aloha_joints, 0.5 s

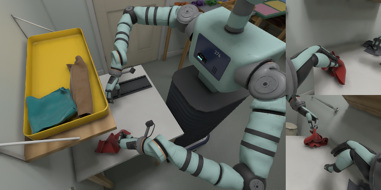R joints 72 63 -76 108 66 -33 59, 526 -93 114, -1 35 -94, 85 49 17, 38, tips 13 14 104, 17 65 106, 3 65 105. L joints 41 48 -39 102 66 -45 75, 551 95 96, -1 -72 -69, -100 2 -1, 0, tips 12 -37 105, 22 -41 105, 2 -41 106. Torso joints 226. Base. Camera 583 335 709, -26 -53 -80, -91 41 3
[0.722, 0.831, -0.681, 1.779, 1.155, -0.788, 1.307, 0.00, 0.012, -0.037, 0.105, 0.022, -0.041, 0.105, 0.002, -0.041, 0.106, 1.262, 1.096, -1.327, 1.888, 1.160, -0.569, 1.034, 0.48, 0.013, 0.014, 0.104, 0.017, 0.065, 0.106, 0.003, 0.065, 0.105, 0.226, 0.000, 0.000, 0.000]

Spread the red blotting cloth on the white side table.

[0.866, 0.922, -0.718, 2.057, 1.178, -1.224, 1.633, 0.00, 0.015, -0.061, 0.095, 0.016, -0.030, 0.100, 0.004, -0.034, 0.102, 1.262, 1.095, -1.327, 1.888, 1.160, -0.570, 1.034, 0.48, 0.013, 0.014, 0.104, 0.017, 0.064, 0.105, 0.003, 0.065, 0.105, 0.226, 0.000, 0.000, 0.000]
